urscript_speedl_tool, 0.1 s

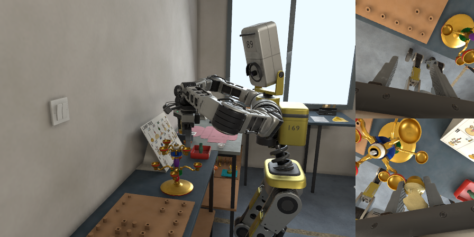R 18 396 1347, 1 100 1, -44 0 90, 34. L 39 348 1038, 0 100 0, 8 0 100, 62. Base. Camera 674, 0 24 97, 100 1 0

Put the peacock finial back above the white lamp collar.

speedl(in_tool([0.159, -0.138, 0.012, 0.00, 0.00, -0.27]), a=5) # right
rq_move(255) # right
speedl(in_tool([-0.035, -0.117, -0.012, 0.00, 0.00, 0.00]), a=5) # left
rq_move(111) # left
set_base([0.000, 0.000, 0.00])
